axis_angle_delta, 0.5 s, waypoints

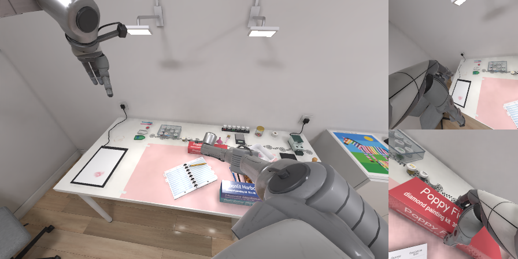R 669 -590 41, 0 0 -100, 70 -71 0, 69, tips 12 8 134, 25 93 135, 7 94 135, -11 94 131. L 680 -103 670, 0 0 -100, -100 0 0, 104, tips 9 10 133, 25 -112 135, 6 -113 135, -11 -113 131. Camera 125 -54 877, 61 -46 -65, -60 -80 0

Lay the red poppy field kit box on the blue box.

right position: 0.0 0.0 3.5; rotation: 0.32 -0.95 -0.03 0.2; gripper: 5.2; thumb: 0.2 3.8 -0.7; index: -0.1 -2.2 -0.3; middle: 0.0 -1.4 -0.2; ring: 0.0 -0.7 0.0
left position: 0.0 0.0 0.0
